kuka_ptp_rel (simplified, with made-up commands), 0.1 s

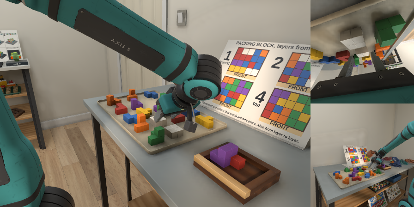R joints 34 -14 134 44 79 -122, 440 -75 51, 22 67 -71, -95 32 0, 51. Camera -19 -463 321, 68 64 -35, 68 -73 0

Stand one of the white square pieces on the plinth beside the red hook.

PTP_REL {A1 -1.23, A2 0.20, A3 0.76, A4 0.65, A5 -1.41, A6 0.05}
